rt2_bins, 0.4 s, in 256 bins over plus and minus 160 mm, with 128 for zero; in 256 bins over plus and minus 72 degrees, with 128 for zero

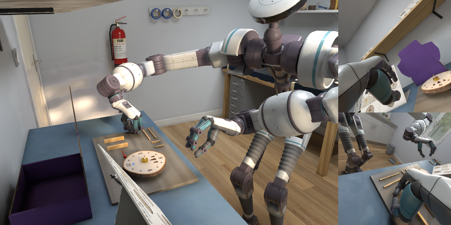R 645 -398 15, 0 0 -100, -17 99 0, 0, tips 24 44 134, 27 71 136, 9 54 83. L 702 37 126, 81 -10 -58, -57 8 -82, 31, tips 21 -32 153, 30 -83 155, 6 -84 154. Base. Camera 1281 524 551, -64 -67 -37, -72 70 -2

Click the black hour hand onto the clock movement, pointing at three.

0 131 134 138 128 128 125 255 128 128 128 128 128 128 128 129 127 128 128 128 128 128 128 189 128 128 128 128 128 128 128 128 128 128 128 128
